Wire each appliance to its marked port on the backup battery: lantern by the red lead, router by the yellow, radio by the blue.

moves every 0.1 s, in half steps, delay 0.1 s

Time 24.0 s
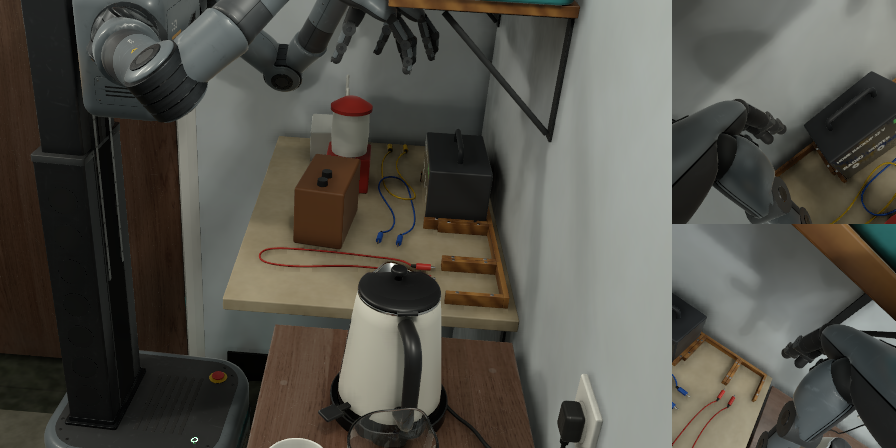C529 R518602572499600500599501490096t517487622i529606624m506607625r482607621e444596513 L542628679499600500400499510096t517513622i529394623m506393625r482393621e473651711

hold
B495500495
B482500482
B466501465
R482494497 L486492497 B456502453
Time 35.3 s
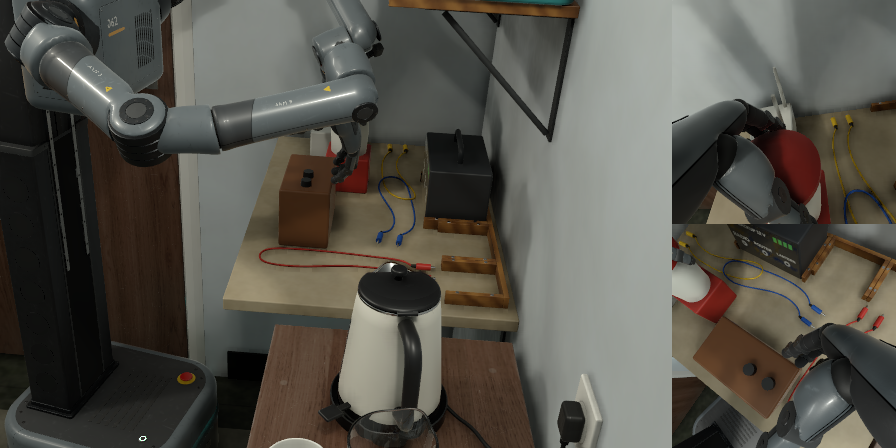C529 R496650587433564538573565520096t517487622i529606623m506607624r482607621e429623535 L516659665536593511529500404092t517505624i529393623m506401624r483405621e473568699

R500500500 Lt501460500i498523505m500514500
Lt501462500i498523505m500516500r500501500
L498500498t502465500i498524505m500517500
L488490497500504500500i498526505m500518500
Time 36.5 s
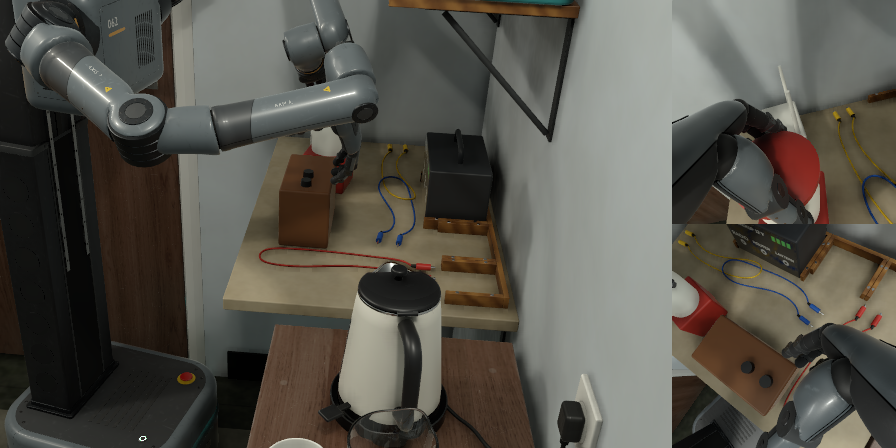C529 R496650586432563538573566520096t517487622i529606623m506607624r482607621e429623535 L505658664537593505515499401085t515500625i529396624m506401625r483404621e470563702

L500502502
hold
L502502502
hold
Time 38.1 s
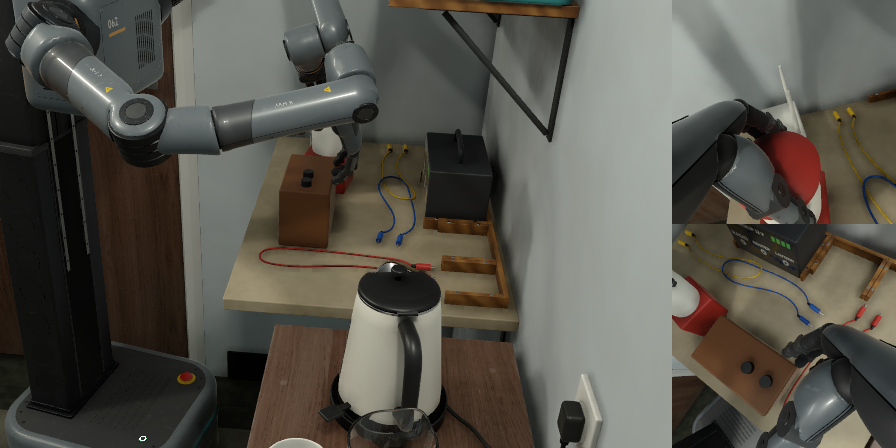C529 R496650587432563538573566520096t517487622i529606623m506607624r482607621e429623535 L505658665537593505515499401085t517500625i529396624m506402625r483404621e470563702

L498502502
L500506500
hold
hold
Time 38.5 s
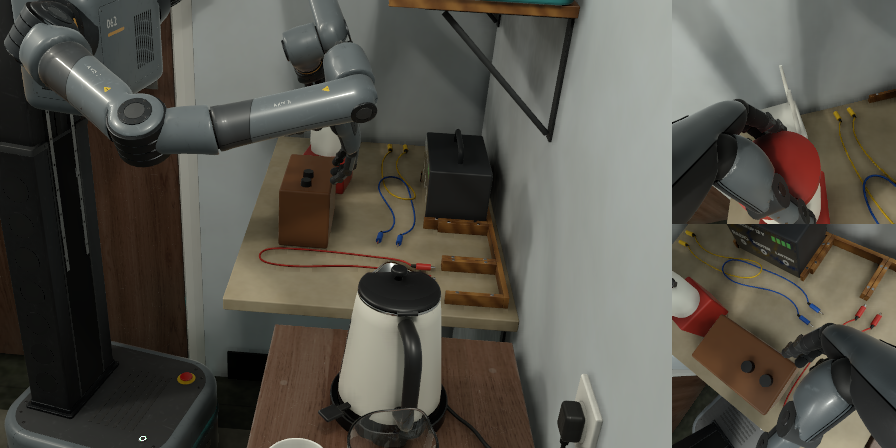C529 R495650586433564538573565520096t517487622i529606623m506607624r482607621e429623535 L504658664538593505516499401085t517500625i529396624m506402625r483404621e470564702

L504506504
hold
L502496502
hold
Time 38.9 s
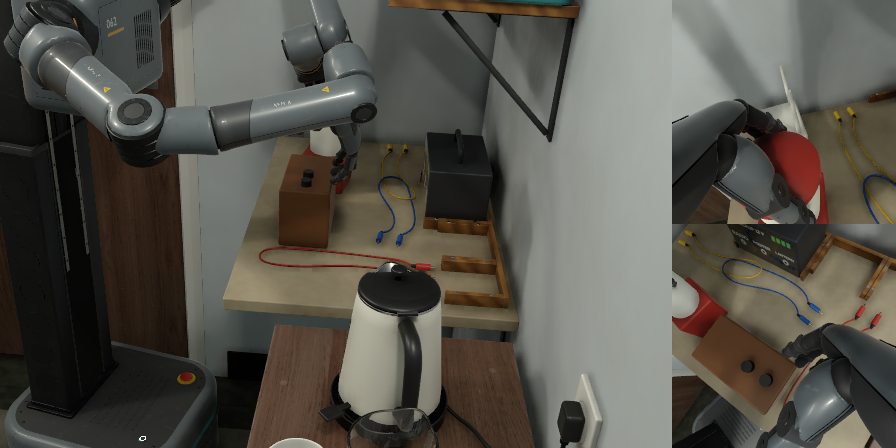C529 R495650586433563538573565520096t517487622i529606623m506607624r482607621e429623535 L504658664537593505515499401085t517500625i529396624m506402625r483404621e470563702

hold
L498496500
hold
L496494498500500500500
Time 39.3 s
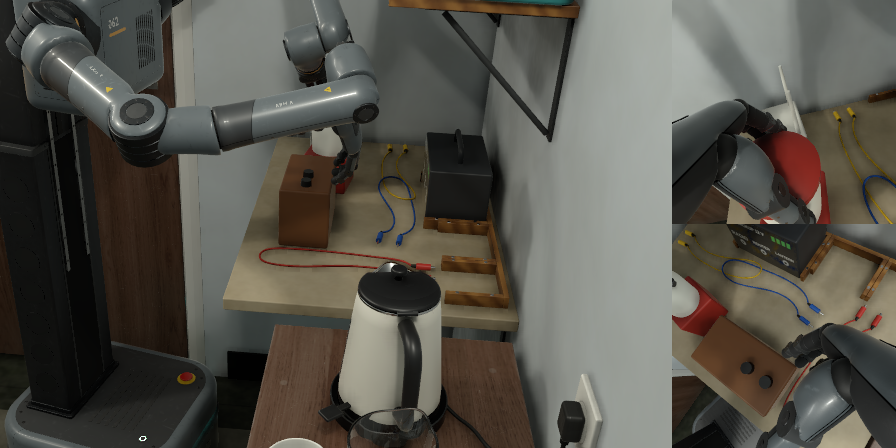C529 R496650587432563538573566520096t517487622i529606623m506607624r482607621e429623535 L505658664537593505515499401085t517500625i529396624m506402625r483404621e470563702

hold
L498494502
hold
L498494500
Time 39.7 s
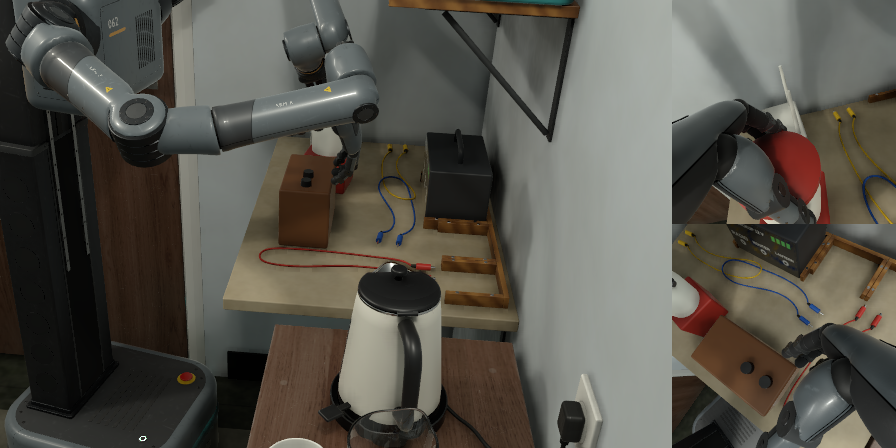C529 R496650587432563538573566520096t517487622i529606623m506607624r482607621e429623535 L505658664537593505516499401085t517500625i529396624m506402625r483404621e470563702

hold
L500500500t503477501i499514503m499511500
L498500500t501495501i500503501m500503500
Lt500501500i500499500m500499500r500499500
Lt500501500i500498499m500498500r500498500
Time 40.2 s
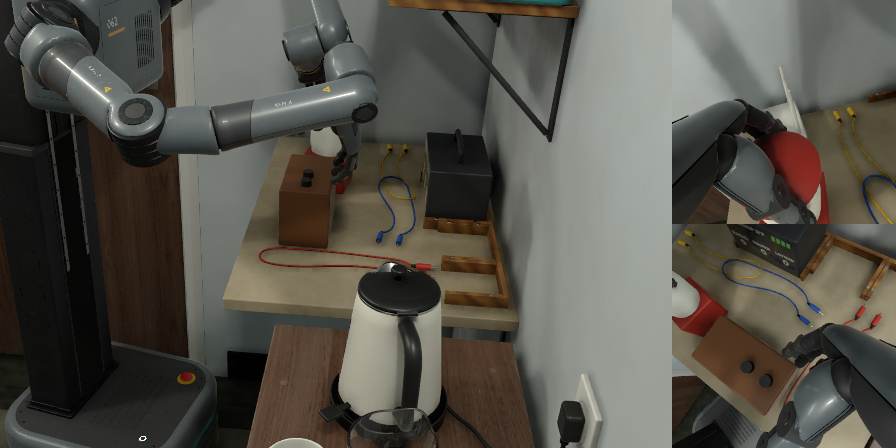C529 R495650586432563538573565520096t517487622i529606623m506607624r482607621e429623535 L505658664537593505516499401087t517502625i529395624m506401625r483404621e470564702

Lt500501500i500499500m500498500r500497500
Li500498499m500498500r500497500
Lt501506498i501493496m500491499r499493500
Lt501516493i502486492m500485495r498484496
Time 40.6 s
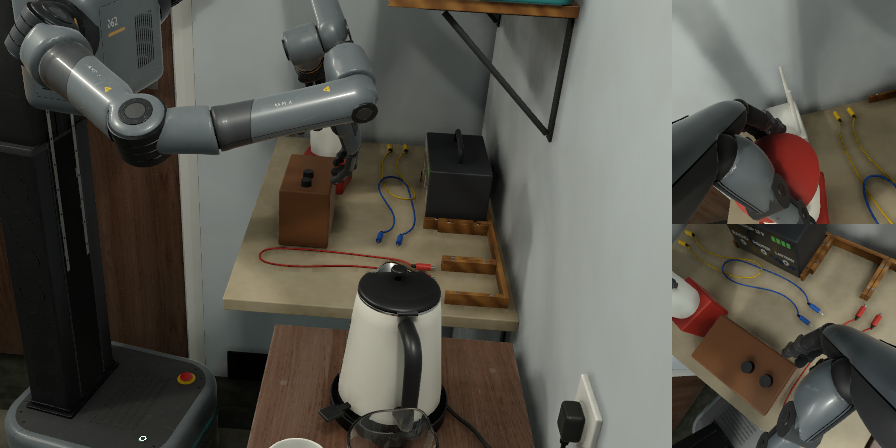C529 R495650586432563538573566520096t517487622i529606623m506607624r482607621e429623535 L505658664537593505515499401093t516505624i529393623m506398625r483401621e470563702

Lt501525489i502484490m500484493r498480492
Li502487490m500485490r499486492
Lt500511494i501494495r499492494
Lt499503497i500499499r499494496
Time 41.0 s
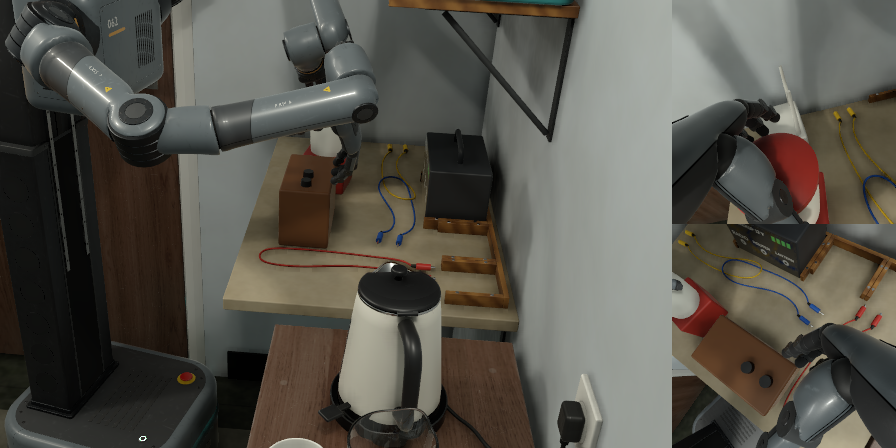C529 R496650587432563538573566520096t517487622i529606623m506607624r482607621e429623535 L505658664537593505516499401096t517529614i531377612m506380617r481382614e470564702

Li500501501
hold
Lr500499499
hold
L498494500
L492478499
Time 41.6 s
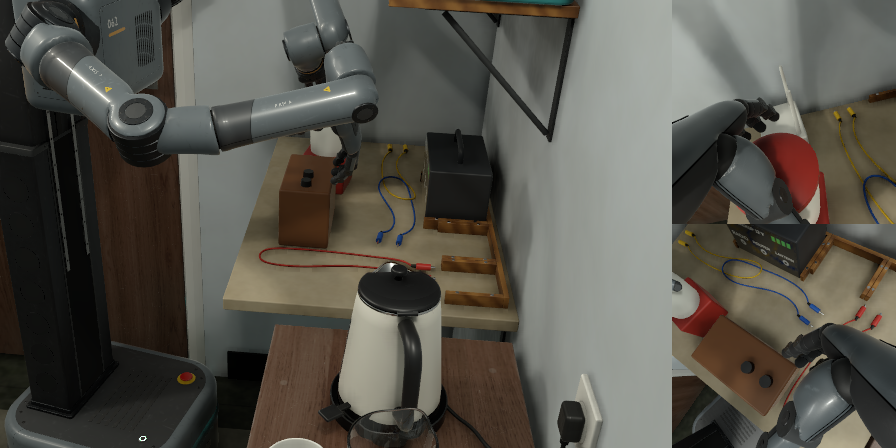C529 R496650587432563538573566520096t517487622i529606623m506607624r482607621e429623535 L505658664537593505516499401096t517530612i531377613m506377614r480377611e470564702

L486462499
L480450499
L482452499
L490472499
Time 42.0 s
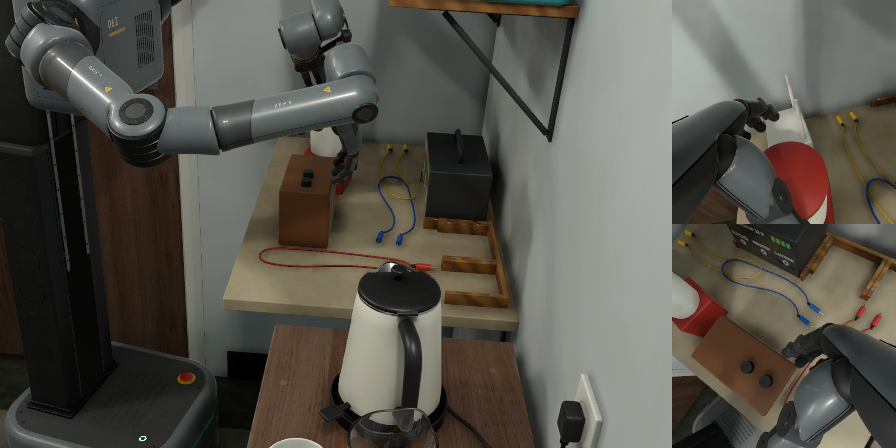C529 R496650586432563538573566520096t517487622i529606623m506607624r482607621e429623535 L502650664537593505515499401096t517530612i531377613m506377614r480377610e467560705

hold
hold
hold
hold
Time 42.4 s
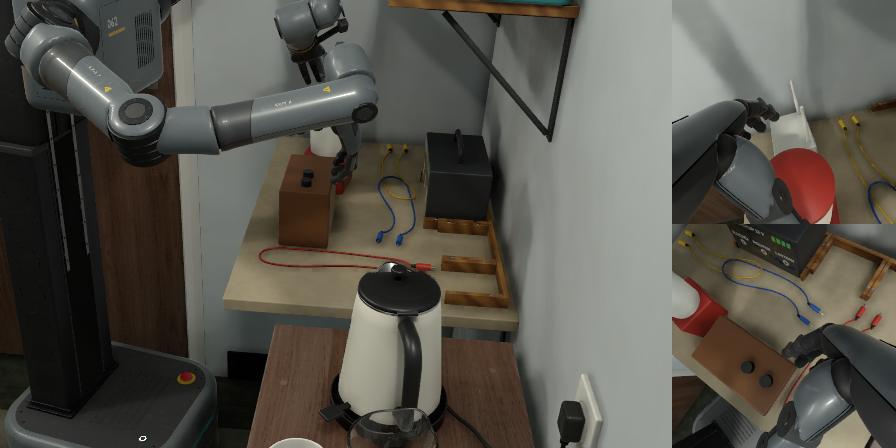C529 R496650587432563538573566520096t517487622i529606623m506607624r482607621e429623535 L501647664537593505515499401096t517530612i531377613m506377614r480377610e466559706

Lt500498502i499503503m500511503r500504502
Lt500492505i499509507m500545501r502526506
Lt500487508i498514510m500570480r506569491
Lt500486507i498515508m500563465r506576463
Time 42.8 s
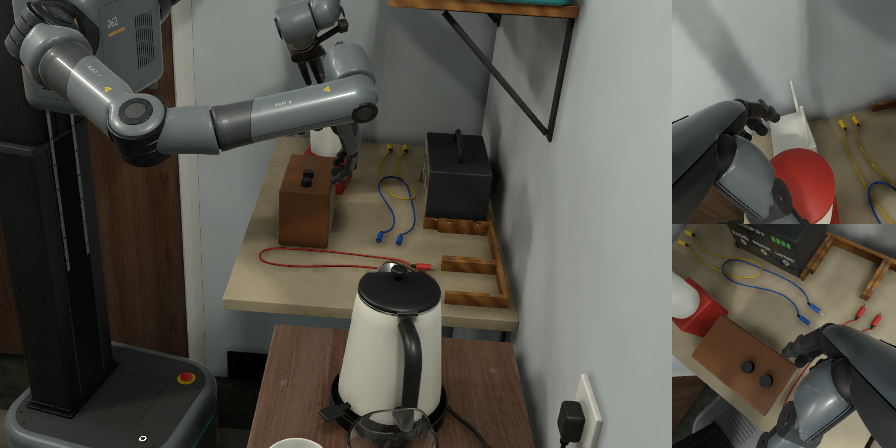C529 R495650587432563538573566520096t517487622i529606623m506607624r482607621e429623535 L501647664537593505516499401096t517528614i531380615m506391617r481383613e466559706

Lt500490505i499510505m500537462r504554454
Lr501519466
hold
Lm500501496r500501494
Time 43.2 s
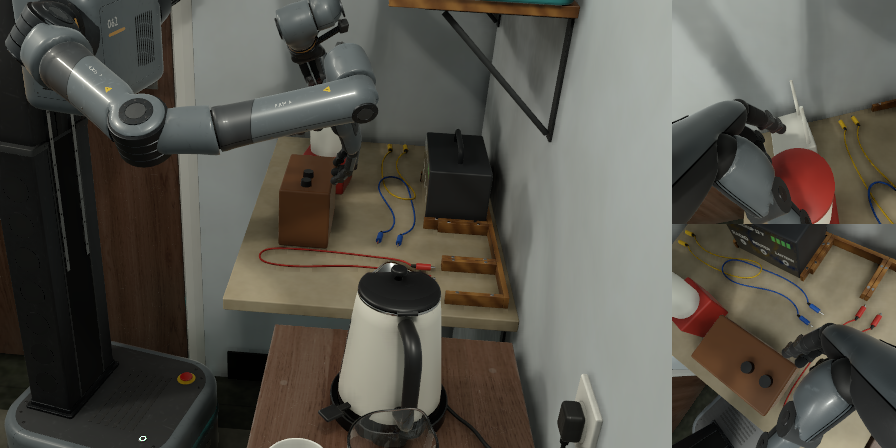C529 R496650587432563538573566520096t517487622i529606623m506607624r482607621e429623535 L501647664537593505516499401073t517514622i529394623m506455579r487459573e466559706

R501498490502506498500 L502492494500504500500t500496501i499504501r500500496
R503494458507520492500 L510468479500512500500t500490502i499509501
R505490430513534487500 L521448455498522502500t500487502i499511501
R502486422515540483500 L534450422498536504500t500487501i499513498
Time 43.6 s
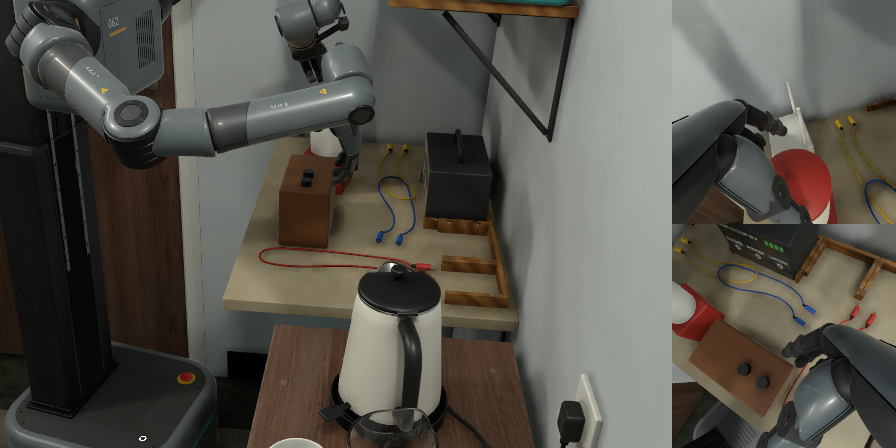C529 R496649583437564543576563516096t517487622i529606623m506607624r482607621e426624532 L502644662537593503511499401067t517511622i529399625m506456575r487460567e465558705

R501488430511538485500 L546464397498548506500i499512493e503488452
R503494456507524490500 L552482388496556506500i499513487e510496449
R505498480 L556498388495562508500i499512486e515508455
R504500496500502500500 L558518394495566510500t500499496i499511491e519520457
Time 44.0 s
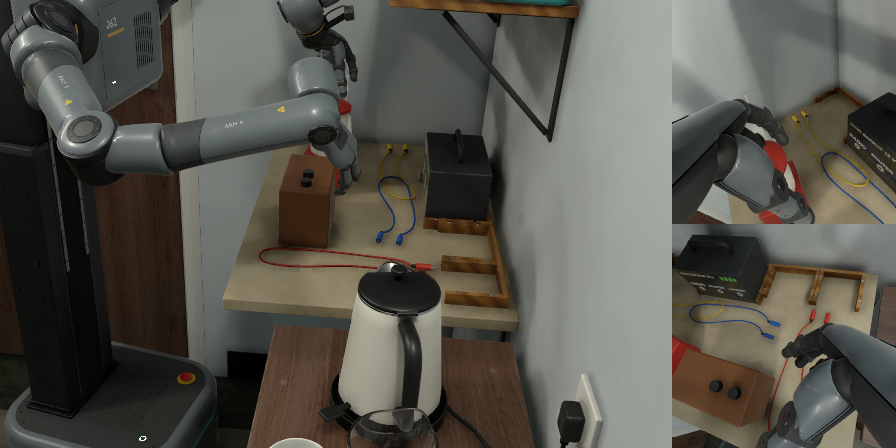C529 R497647569458565563584554501096t517487622i529606623m506607624r482607621e414626523 L511636641532594490478497403044t517496626i527416618m506456575r487460567e466555697

L553540400497570510500t500495492i499510496
R500500502 L544568413497572510500t500489484
L533594430499572510500t500490486i499505500
R500500500 L523614454499568508500t500490491i499505500
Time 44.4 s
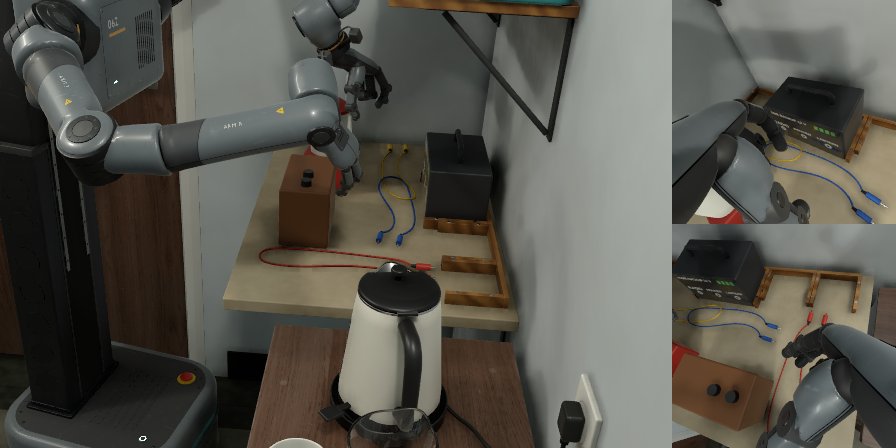C529 R498647569458565563584554500096t517487622i529606623m506607624r482607621e414626523 L522644619515596476433492426031t517490617i526429609m506456575r487460567e471562688

L518624473499564508500t500490497
L513628483501560508500t500489499
L509626487502554506500t501498499i500504499m500500499r500500499e523572492
L505618486502544504500t500503500i500500499m500500499r500500499e517568483
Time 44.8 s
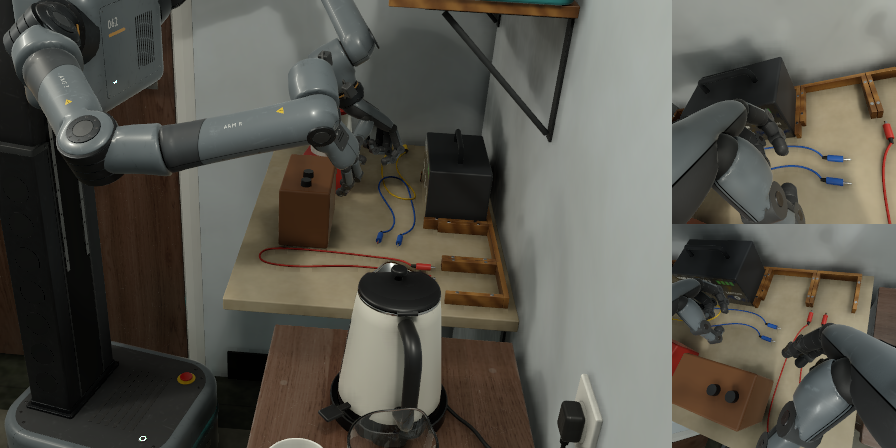C529 R498647569458565563584554500096t517487622i529606623m506607624r482607621e414626523 L526670611496597475407487466016t517478608i526434609m506456575r487460567e478577687

L503602490502530502500t500499500i500499500m500501500r500500499
L500580496500516500500m500500501r500500501
L500558502r500500501
L500530502t500496498i499505498m500500499r500499500
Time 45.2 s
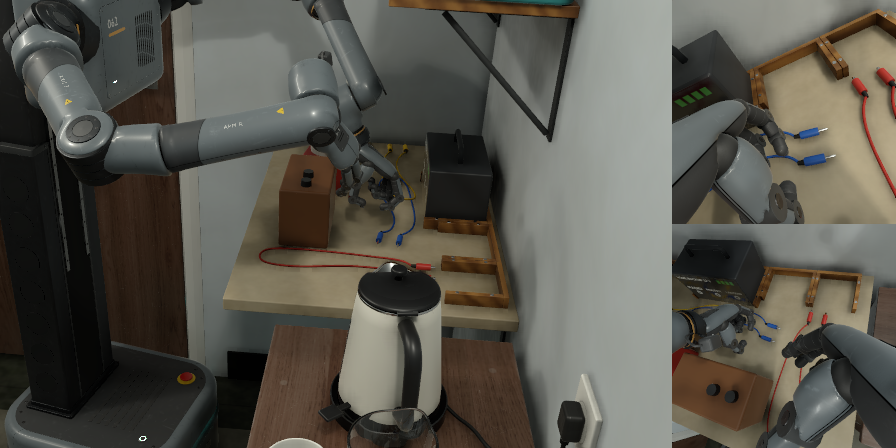C529 R498647569458565563584554500096t517487622i529606623m506607624r482607621e414626523 L527692608488597479402485489015t517476608i526434609m506457575r487460566e480591683

Lt499500500i500501500m500500499r500500499
L498500500500500500500t500497499i500503499
Lt500500501i500497501r500501500
Lm500500501r500500501
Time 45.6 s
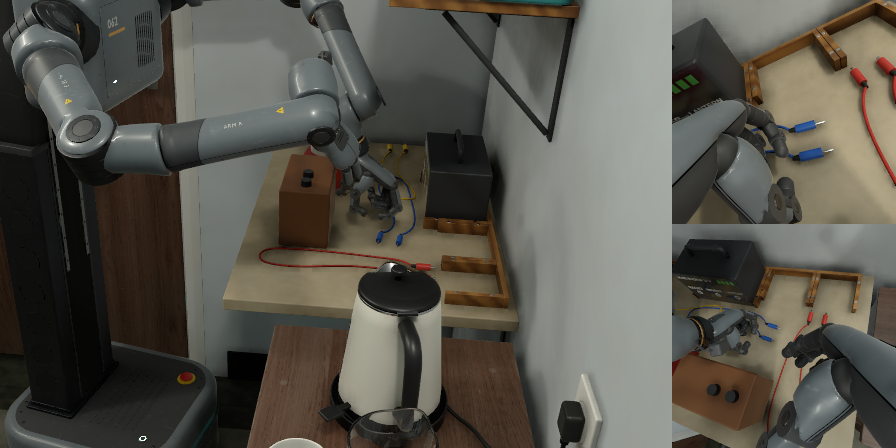C529 R498647569458565563584554500096t517487622i529606623m506607624r482607621e414626523 L527696608488597478402485490011t517474607i526436608m506456574r487460566e481593682

Li500498501
L502504498
L502506494
L503506492
